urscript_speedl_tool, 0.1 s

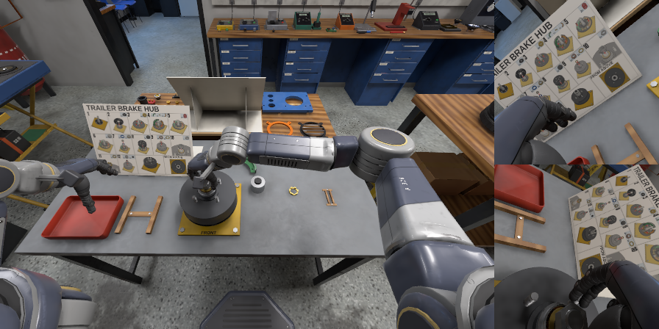R -134 500 344, 0 100 0, -86 0 51, 48, tips 15 15 125, 23 78 125, 6 78 125, -10 40 66, -21 39 59. L -394 437 278, 0 100 0, 0 0 -100, 96, tips 15 12 123, 21 -106 124, 4 -106 125, -13 -107 122, -28 -104 102. Base. Head 0 50. Camera 677, 0 77 64, 100 0 0

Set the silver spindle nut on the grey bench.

speedl(in_tool([-0.001, 0.002, -0.005, 0.00, 0.00, 0.00]), a=5) # right
rq_move(121) # right
set_thumb([0.000, 0.000, 0.000]) # right
set_index([0.000, 0.000, 0.000]) # right
set_middle([0.000, 0.000, 0.000]) # right
set_ring([0.000, 0.000, 0.000]) # right
set_little([0.000, 0.000, 0.000]) # right
speedl(in_tool([0.000, 0.000, 0.000, 0.00, 0.00, 0.00]), a=5) # left
rq_move(0) # left
set_thumb([0.000, 0.000, 0.000]) # left
set_index([0.000, 0.000, 0.000]) # left
set_middle([0.000, 0.000, 0.000]) # left
set_ring([0.000, 0.000, 0.000]) # left
set_little([0.000, 0.000, 0.000]) # left
set_base([0.000, 0.000, 0.00])
set_head([0.00, 0.00])
